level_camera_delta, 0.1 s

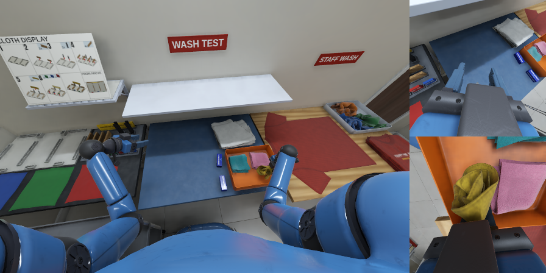R 425 816 365, 0 100 0, -22 0 97, 22. L -333 576 427, 42 62 66, 85 0 -53, 58. Base. Head -6 52. Camera 1671, 0 79 62, 100 0 0

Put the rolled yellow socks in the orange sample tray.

R500508501500500500497 L500500500 B500500500 E500500
